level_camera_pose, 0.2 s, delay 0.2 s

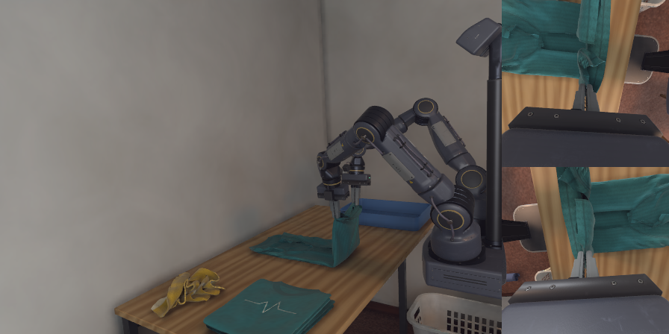R 408 426 1611, -10 98 -15, -80 0 60, 4. L 293 427 1456, 10 98 14, 80 0 -60, 2. Base. Camera 1404, -1 15 99, 100 8 0
R602606653490598485420500560004 L573607614510598514580500440002 B500500500

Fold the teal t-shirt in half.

R602607653489598485420500560001 L573607614510598514580501440000 B504500500
